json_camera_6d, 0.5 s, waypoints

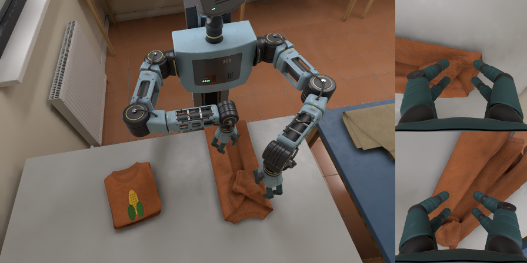R 115 54 981, 6 53 85, 75 -59 31, 41, tips 19 -29 131, 19 29 131, -19 29 131, -19 -29 131. L 252 203 865, 8 61 79, 34 73 -60, 41, tips 18 29 131, 19 -29 131, -19 -29 131, -19 29 131. Base. Camera 1753, -6 -53 -84
{"right": {"position": [0.115, 0.054, 0.981], "rotation": [-0.659, -0.617, 0.431, 0.750, -0.586, 0.307], "gripper": 0.041, "thumb": [0.019, -0.029, 0.131], "index": [0.019, 0.029, 0.131], "middle": [-0.019, 0.029, 0.131], "ring": [-0.019, -0.029, 0.131]}, "left": {"position": [0.252, 0.203, 0.865], "rotation": [0.939, -0.311, 0.149, 0.336, 0.729, -0.596], "gripper": 0.041, "thumb": [0.018, 0.029, 0.131], "index": [0.019, -0.029, 0.131], "middle": [-0.019, -0.029, 0.131], "ring": [-0.019, 0.029, 0.131]}, "base": [0.000, 0.000, 0.000]}

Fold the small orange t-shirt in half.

{"right": {"position": [0.097, 0.128, 0.931], "rotation": [-0.887, -0.357, 0.292, 0.457, -0.769, 0.448], "gripper": 0.041, "thumb": [0.019, -0.029, 0.131], "index": [0.019, 0.030, 0.131], "middle": [-0.019, 0.029, 0.131], "ring": [-0.019, -0.028, 0.131]}, "left": {"position": [0.245, 0.213, 0.869], "rotation": [0.960, -0.261, 0.104, 0.272, 0.767, -0.582], "gripper": 0.042, "thumb": [0.018, 0.029, 0.131], "index": [0.019, -0.029, 0.131], "middle": [-0.019, -0.029, 0.131], "ring": [-0.019, 0.029, 0.131]}, "base": [0.000, 0.000, 0.000]}
